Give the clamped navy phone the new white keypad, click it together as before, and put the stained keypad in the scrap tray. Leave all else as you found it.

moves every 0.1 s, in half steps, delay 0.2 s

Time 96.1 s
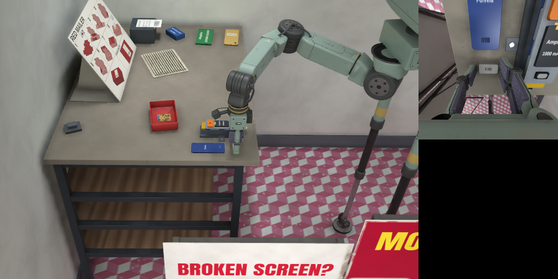C541 R529758544500600500500500600046e577697620

hold
hold
hold
hold
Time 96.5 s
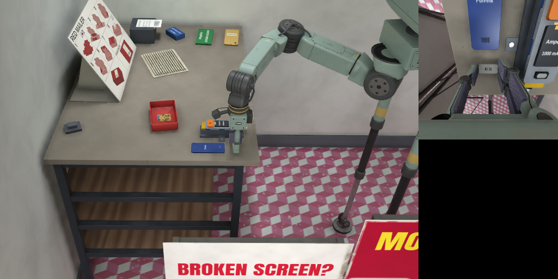C541 R529758544500600500500500600038e577697620

hold
R500496500
R500488500
R498470502
R499452508
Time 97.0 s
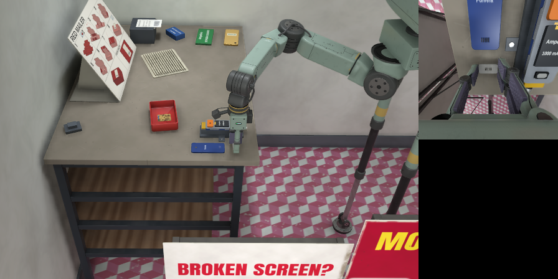C541 R529757544500600500500500600038e577696620

R498438529
R497436551
R494456572
R495488579
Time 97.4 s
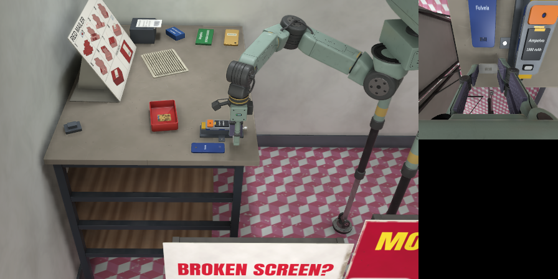C541 R528745550500600500500500600038e580691624

R495512567
R496520545
R499520522
R499514508
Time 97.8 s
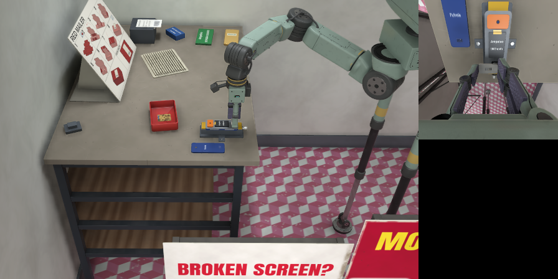C541 R528745563500600500500500600038e586691632

R500506500
hold
hold
hold
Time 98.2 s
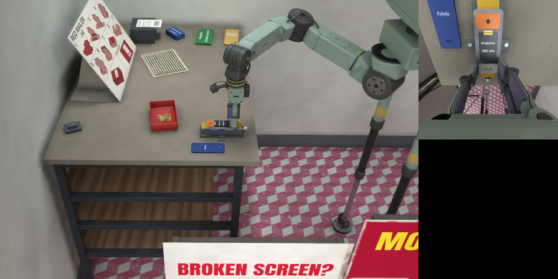C541 R527747565500600500500500600038e586692633

hold
R500502500
R498504500
R498506500
R500508500
R502508500
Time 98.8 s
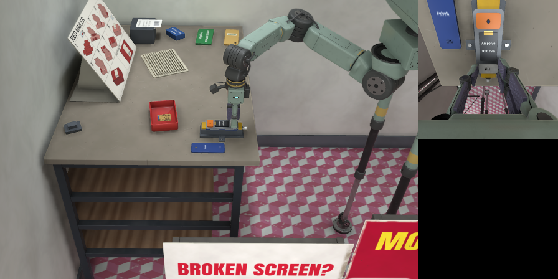C541 R527748565500600500500500600038e586692633

R500508500
R500512500
R500516500
hold
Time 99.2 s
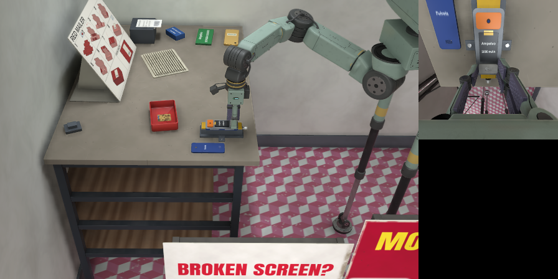C541 R527748564500600500500500600038e586693633

hold
hold
R500522500
R500526500
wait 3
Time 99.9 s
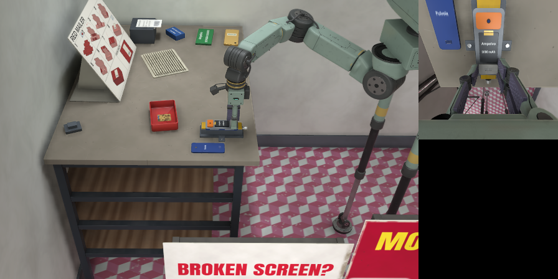C541 R527749564499600500500500600038e586693633

R500530500
R500534500
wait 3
R500542500
R500548500
hold
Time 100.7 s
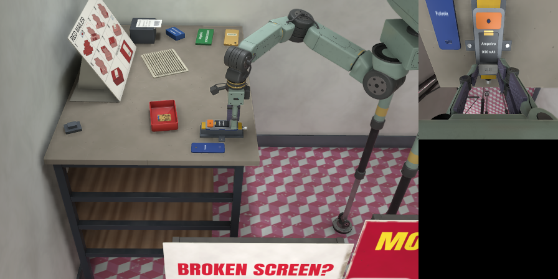C541 R527749564499600500500500600038e586693633

hold
hold
R500554500
R500558500
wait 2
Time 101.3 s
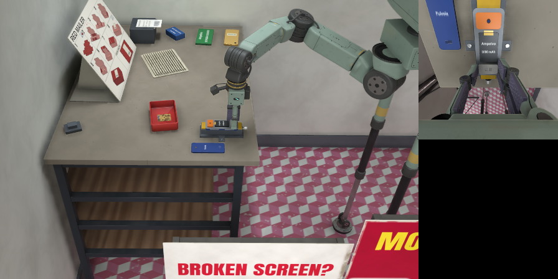C541 R527749564498600500500500600038e586693633

hold
R500536500
R500516500
R500506500
R500500500
hold
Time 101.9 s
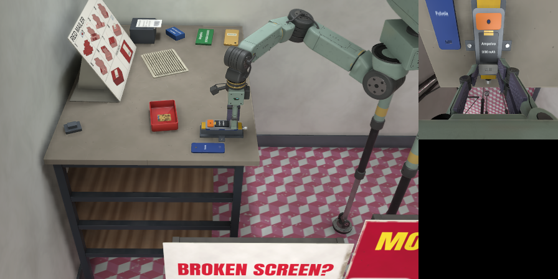C541 R527749564500600500500500600038e586693633

R500500500
hold
hold
R500500500
hold
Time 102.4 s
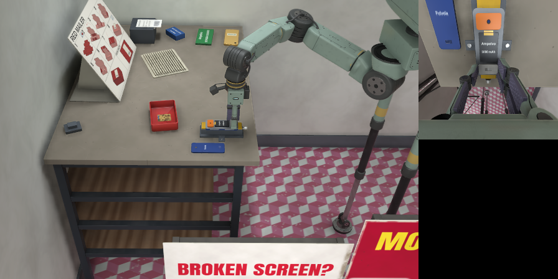C541 R527749564500600500500500600038e586693633

hold
R500500500
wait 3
R500502500
R500504500500500500510
R500504500500500500504
hold
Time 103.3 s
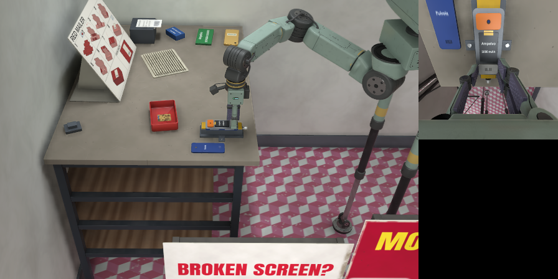C541 R527749564500600500500500600040e586693633

hold
hold
hold
hold
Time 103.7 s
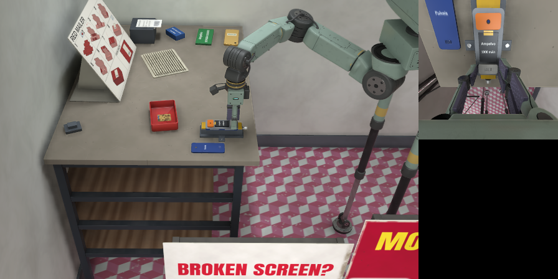C541 R527749565500600500500500600042e586693633

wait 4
R500496500
R500492500
R500490500
R500490500500500500469
hold
hold
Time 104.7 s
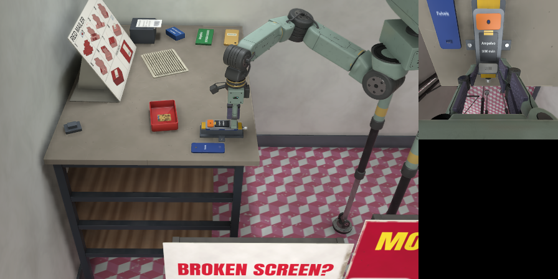C541 R527747564500600500500500600042e586692633

hold
R500502500
R500504500
R500508500
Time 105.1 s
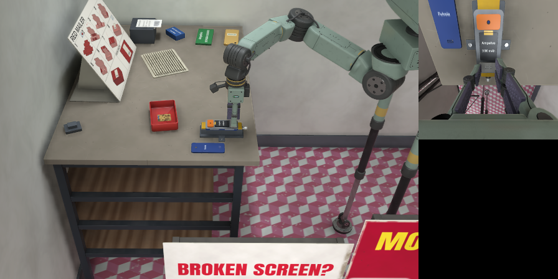C541 R527747564500600500500500600015e586692633

R500510500
R500508500
R500508500
hold
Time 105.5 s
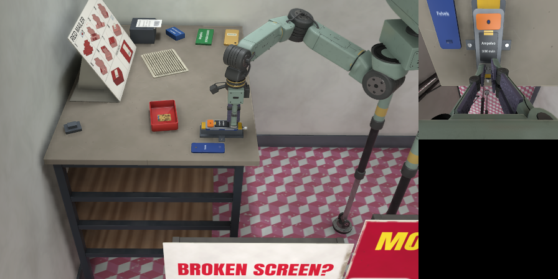C541 R527748564500600500500500600011e586692633

hold
R500518500
R500526500
R500528500e499520506
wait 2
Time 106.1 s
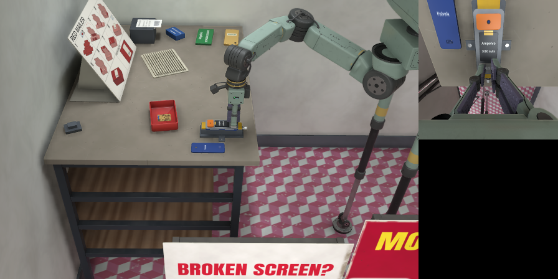C541 R527748565499600500500500600011e586693633

R500518498
R500510498
R500504500
R500500500
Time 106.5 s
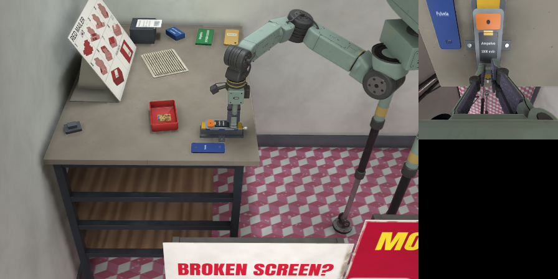C541 R527748565500600500500500600011e586693633

hold
R500498498
hold
R500500500
hold
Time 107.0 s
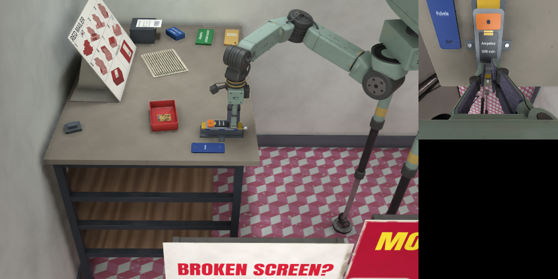C541 R527748564500600500500500600011e586693633

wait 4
R498502500500500500532
hold
R500500500
hold
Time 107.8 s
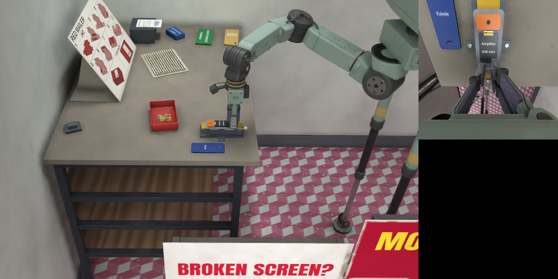C541 R527748564500600500500500600016e586693633

hold
hold
hold
hold
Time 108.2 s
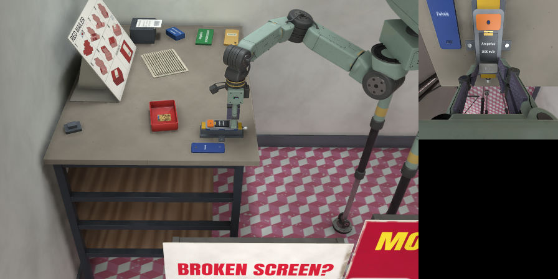C541 R527748565500600500500500600043e586693633

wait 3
R500502502
R500504502
R500506500
hold
hold
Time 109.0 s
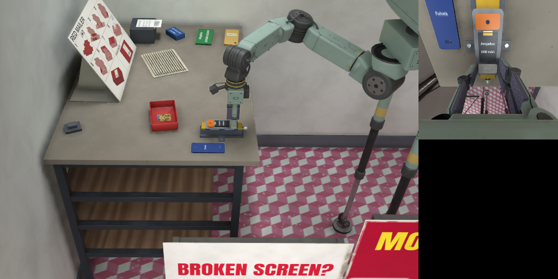C541 R527749565500600500500500600043e586693633

R500500500500500500490
R500500500500500500486
hold
hold
hold
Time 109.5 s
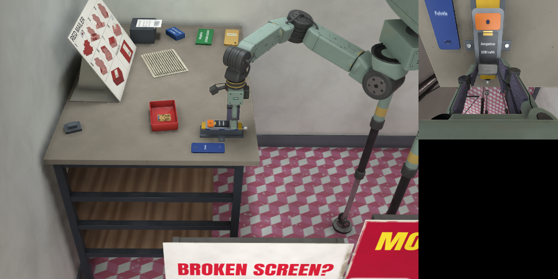C541 R527749565500600500500500600039e586693633

hold
hold
hold
hold
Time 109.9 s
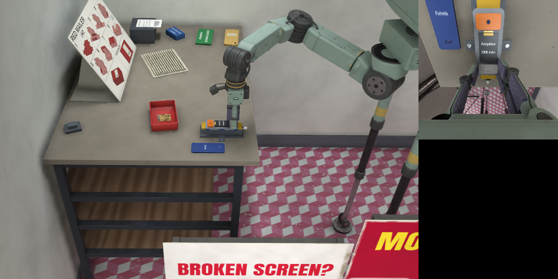C541 R527749565500600500500500600038e586693633

hold
hold
hold
hold
hold
hold
R500498500
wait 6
R500498500500502500510
R500498500500502500504
hold
hold
hold
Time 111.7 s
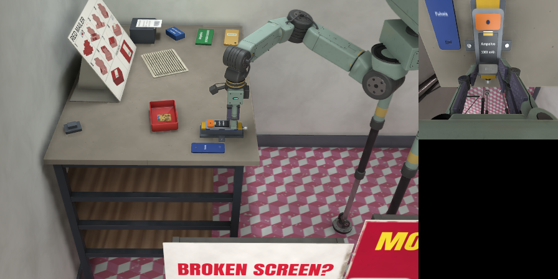C541 R527748565500600500501500600042e586693633

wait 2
R500492500
R498486498500500500514
R486480486
R470480470
R453486454
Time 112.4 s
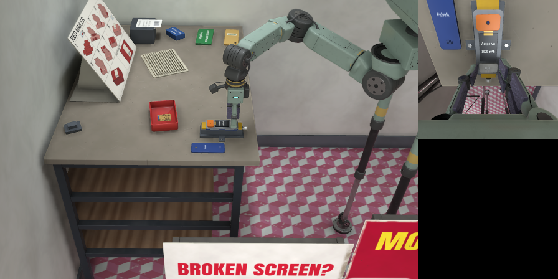C541 R526746563500600500501500600048e585692632

R442494443
R437502436
R437510436
R446524447
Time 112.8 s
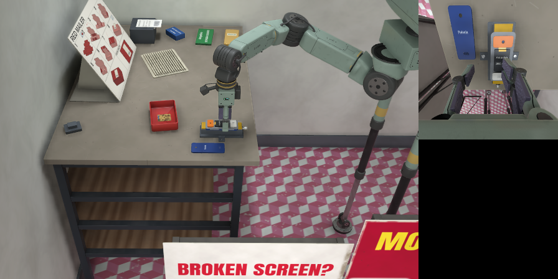C541 R514744552501600500501500600056e576692617

R460536459
R477542477
R488540489
R495526497
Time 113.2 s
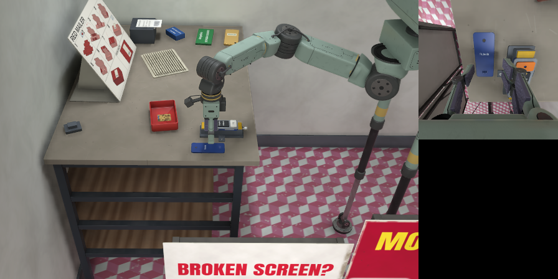C541 R506749543501600500501500600056e571696605

R498512498
R500504500
hold
hold
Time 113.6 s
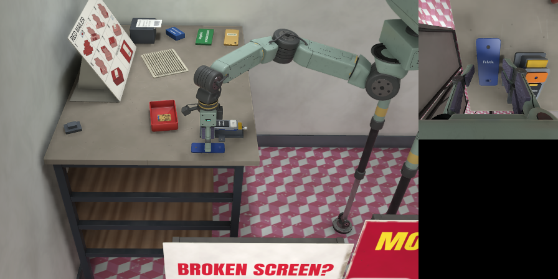C541 R505754542500600500501500600056e570698604

hold
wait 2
R498510500
R498520500
R500522500
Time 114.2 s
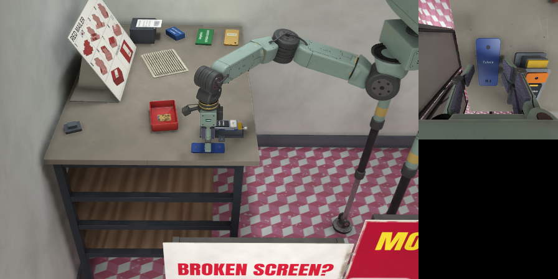C541 R505755542500600500501500600056e570698605

R502514500
R500508500
hold
R500502500
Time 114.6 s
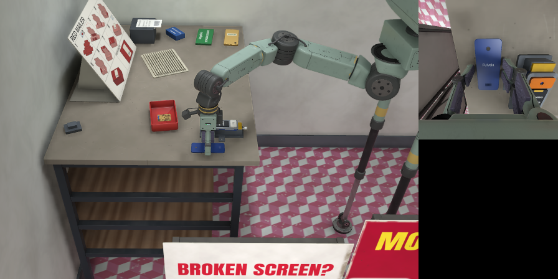C541 R505758542500600500501500600056e570700605

R500500500500500500483
R500500500
hold
hold
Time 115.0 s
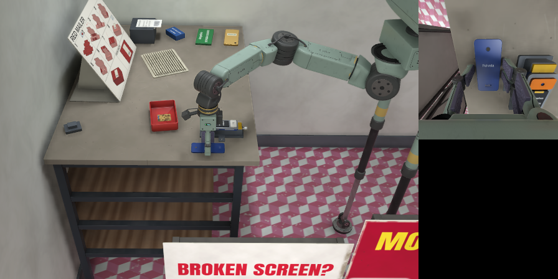C541 R505758543500600500501500600052e570700605

hold
hold
hold
hold
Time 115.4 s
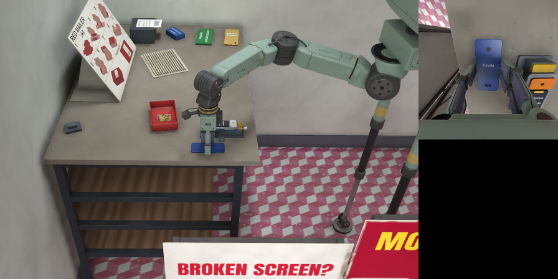C541 R505758542500600500501500600048e570700605

R500496500
R500490500
R500474502
R503458506
R511444519
R519440534500498500500
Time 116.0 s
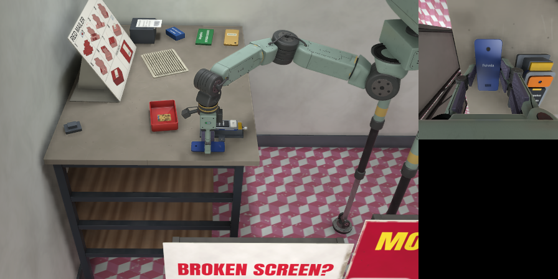C541 R505754543500600500501500600048e570698605

R530454554
R536476568
R538492569
R534502560
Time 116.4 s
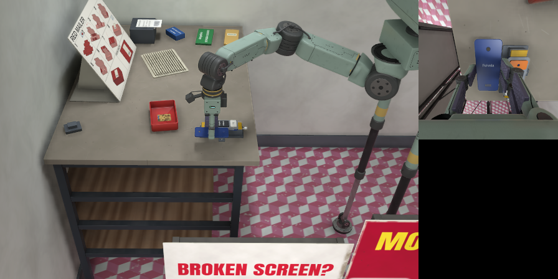C541 R510744552500600500500500600048e576692616

R524512545
R517518532
R509520519
R503514506
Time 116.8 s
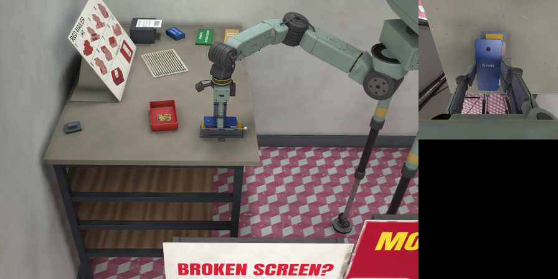C541 R517746564500600500500500600048e581692626

hold
hold
R500500500
hold
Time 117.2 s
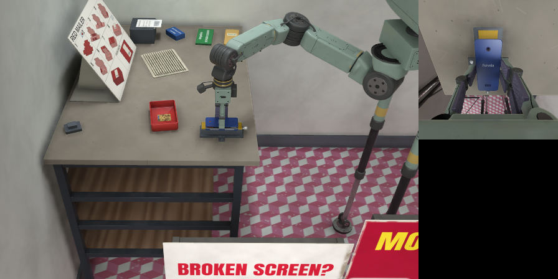C541 R517747565500600500500500600048e582693627

hold
R500502500
R500504500
R500506500
R500508500
R500508500
R500508500
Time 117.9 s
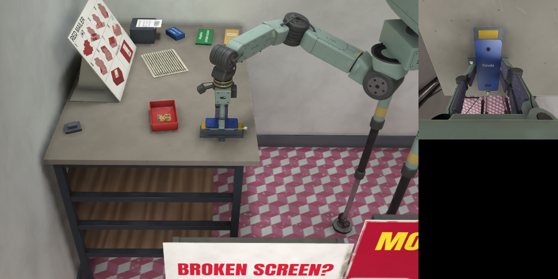C541 R517748565500600500500500600048e581694627

R500512500
R500516500
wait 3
R500522500
R500526500
hold
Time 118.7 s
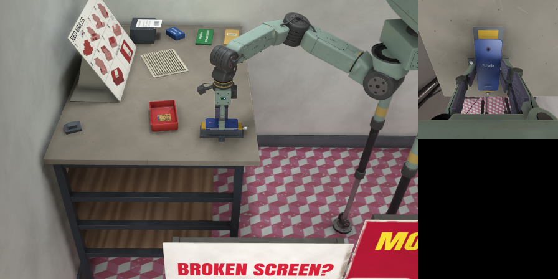C541 R517749565500600500500500600048e581694627

hold
R500526502
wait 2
R500532500
R500536500
R500536500
